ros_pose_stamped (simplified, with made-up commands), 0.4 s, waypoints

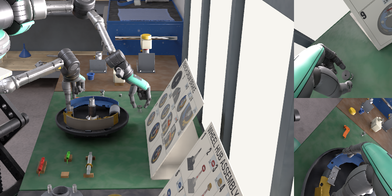R 406 66 118, 1 -1 -100, -49 87 -1, 96, tips 15 -12 123, 24 106 124, 6 107 125, -10 40 66, -21 39 59. L 562 335 31, -2 -1 -100, -88 -48 2, 16, tips 15 -25 124, 15 -69 125, 6 -43 74, -10 -40 66, -22 -39 60. Base. Camera 1338 -1214 800, -40 83 -39, 90 44 2
right_pose: {position: {x: 0.4055, y: 0.0660, z: 0.1183}, orientation: {x: -0.252, y: 0.968, z: -0.005, w: 0.003}}
right_gripper: {position: 0.0960}
right_thumb: {thumb_x: 0.0150, thumb_y: -0.0120, thumb_z: 0.1230}
right_index: {index_x: 0.0239, index_y: 0.1059, index_z: 0.1242}
right_middle: {middle_x: 0.0059, middle_y: 0.1067, middle_z: 0.1252}
right_ring: {ring_x: -0.0097, ring_y: 0.0403, ring_z: 0.0659}
right_little: {little_x: -0.0210, little_y: 0.0392, little_z: 0.0594}
left_pose: {position: {x: 0.5617, y: 0.3348, z: 0.0314}, orientation: {x: 0.861, y: -0.508, z: -0.005, w: 0.007}}
left_gripper: {position: 0.0165}
left_thumb: {thumb_x: 0.0151, thumb_y: -0.0247, thumb_z: 0.1243}
left_index: {index_x: 0.0153, index_y: -0.0689, index_z: 0.1251}
left_middle: {middle_x: 0.0063, middle_y: -0.0433, middle_z: 0.0743}
left_ring: {ring_x: -0.0100, ring_y: -0.0404, ring_z: 0.0663}
left_little: {little_x: -0.0216, little_y: -0.0391, little_z: 0.0598}
base: {forward: 0.0000, left: 0.0000, turn_left: 0.000}

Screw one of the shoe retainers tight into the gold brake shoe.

right_pose: {position: {x: 0.4098, y: 0.0621, z: 0.1261}, orientation: {x: -0.236, y: 0.972, z: -0.001, w: 0.003}}
right_gripper: {position: 0.0927}
right_thumb: {thumb_x: 0.0150, thumb_y: -0.0020, thumb_z: 0.1240}
right_index: {index_x: 0.0239, index_y: 0.1009, index_z: 0.1252}
right_middle: {middle_x: 0.0059, middle_y: 0.1007, middle_z: 0.1252}
right_ring: {ring_x: -0.0097, ring_y: 0.0404, ring_z: 0.0651}
right_little: {little_x: -0.0211, little_y: 0.0391, little_z: 0.0589}
left_pose: {position: {x: 0.5619, y: 0.3346, z: 0.0315}, orientation: {x: 0.860, y: -0.511, z: -0.006, w: 0.007}}
left_gripper: {position: 0.0117}
left_thumb: {thumb_x: 0.0151, thumb_y: -0.0297, thumb_z: 0.1243}
left_index: {index_x: 0.0153, index_y: -0.0649, index_z: 0.1251}
left_middle: {middle_x: 0.0062, middle_y: -0.0433, middle_z: 0.0744}
left_ring: {ring_x: -0.0101, ring_y: -0.0404, ring_z: 0.0656}
left_little: {little_x: -0.0211, little_y: -0.0385, little_z: 0.0592}
base: {forward: 0.0000, left: 0.0001, turn_left: 0.000}
